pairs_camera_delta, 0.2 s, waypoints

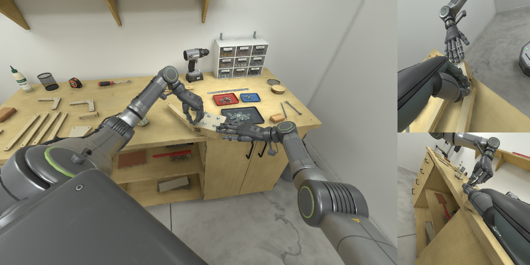R 176 60 847, -33 52 79, -80 -60 6, 27, tips 66 123 89, 30 164 123, 5 172 131, -20 166 123, -47 145 104. L -29 -58 873, 0 71 70, -97 -18 18, 0, tips 19 -47 148, 28 -64 149, 7 -65 148, -12 -50 67, -26 -49 61. Camera 1545, 0 -72 -70

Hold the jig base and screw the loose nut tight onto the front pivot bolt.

R: position x=-1 y=+3 z=+2 rotation rx=-1.0 ry=+0.7 rz=-0.7 grip=-15 index index_x=+0 index_y=+1 index_z=-1 middle middle_x=-1 middle_y=-10 middle_z=+8 ring ring_x=+0 ring_y=+0 ring_z=+0 little little_x=+1 little_y=-1 little_z=+0 | L: position x=+2 y=-1 z=+0 rotation rx=-0.5 ry=+20.8 rz=+20.6 thumb thumb_x=+0 thumb_y=-12 thumb_z=-4 index index_x=-1 index_y=+4 index_z=-2 middle middle_x=+0 middle_y=+3 middle_z=-1 ring ring_x=+0 ring_y=+0 ring_z=+0 little little_x=+1 little_y=+1 little_z=+1
